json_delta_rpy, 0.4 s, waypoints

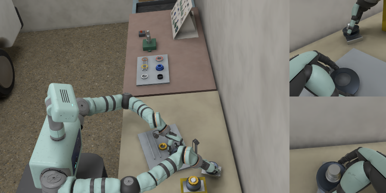R 742 -6 41, 19 52 -83, 81 -56 -17, 51, tips 12 -4 105, 13 84 105, 6 36 60. L 583 103 24, 1 -44 -90, -100 -5 1, 38, tips 13 -5 105, 13 -74 106, 5 -37 56. Base. Camera 631 -979 1383, -11 74 -66, 99 5 -12

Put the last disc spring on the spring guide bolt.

{"right": {"position": {"x": 0.5, "y": 0.0, "z": 11.2}, "grip": 0.63, "index": {"index_x": 0.3, "index_y": -1.3, "index_z": 0.1}, "middle": {"middle_x": 0.0, "middle_y": 0.3, "middle_z": 1.5}}, "left": {"position": {"x": 0.8, "y": -0.6, "z": 5.2}, "rotation": {"roll": 0.0, "pitch": 0.2, "yaw": 0.0}, "grip": 0.29, "thumb": {"thumb_x": 0.2, "thumb_y": -10.0, "thumb_z": -0.1}, "index": {"index_x": 0.2, "index_y": 12.3, "index_z": 0.0}, "middle": {"middle_x": 0.0, "middle_y": -1.0, "middle_z": -2.5}}, "base": {"forward": 0.1, "left": 0.0, "turn_left": 0.0}}
